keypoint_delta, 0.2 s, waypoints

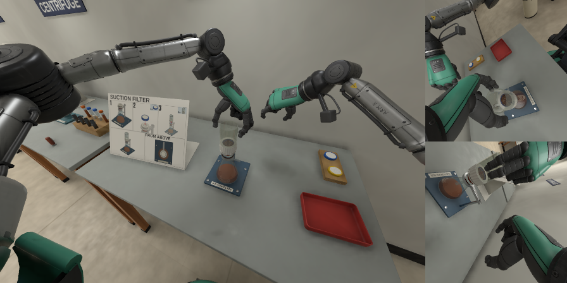R 218 280 461, 14 86 49, -96 0 27, 40, tips 15 9 124, 15 84 125, 6 44 75, -10 40 66, -21 39 59. L 39 254 364, -23 97 6, -94 -24 25, 68, tips 15 -5 125, 24 -88 126, 7 -88 125, -10 -40 66, -22 -39 60. Base. Camera 501, -3 64 76, 100 4 0

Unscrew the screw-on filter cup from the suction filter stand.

R500500500505500498496500501i500500500m500499499r499500499l500500500 L492501486534500566499502486t499501500i500500500m500500500r500501500l501500500 B500500500
